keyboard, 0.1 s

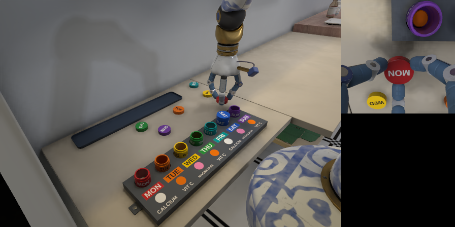R 155 351 608, 0 100 1, -97 0 -23, 33, tips 0 -24 146, 23 12 146, -20 12 146. Base. Camera 395, -3 56 83, 100 5 0

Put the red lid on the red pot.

> a13 r6 s17 x15
